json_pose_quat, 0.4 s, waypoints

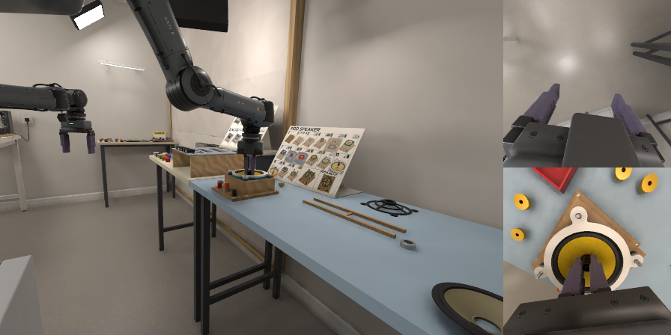R 367 -534 877, 0 0 -100, -13 -99 0, 15. L 428 179 926, 0 0 -100, 0 -100 0, 94. Camera -510 -545 1055, 98 0 -18, 1 -100 4
{"right": {"position": [0.367, -0.534, 0.877], "rotation": [0.001, 0.998, -0.066, 0.001], "gripper": 0.015}, "left": {"position": [0.428, 0.179, 0.926], "rotation": [0.000, 1.000, 0.000, 0.000], "gripper": 0.094}}

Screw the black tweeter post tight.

{"right": {"rotation": [0.001, 0.977, -0.214, 0.001], "gripper": 0.000}, "left": {"position": [0.428, 0.180, 0.926]}}
